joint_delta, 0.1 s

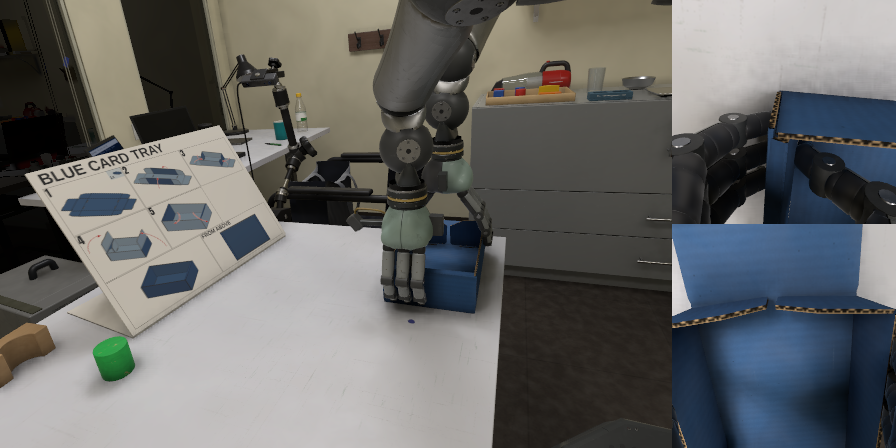R joints 102 8 -124 98 -57 9 -4, 478 -27 795, -2 -1 -100, -100 -5 2, 126, tips 0 -87 139, 23 74 146, 0 75 146, -23 74 146. L joints 91 28 -114 97 -68 -3 -108, 506 153 765, 0 4 -100, 5 -100 -4, 12, tips 0 15 142, 23 -15 145, 0 -15 144, -23 -15 145. Torso joints 684. Base. Camera 344 723 1127, 41 -83 -37, -91 -41 -9

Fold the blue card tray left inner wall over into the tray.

R495498496489500511493500t500540514i500475506m500476507r500478506 L503561499527567517462488t500486495i500509497m500510497r500508498 T498 B500500500
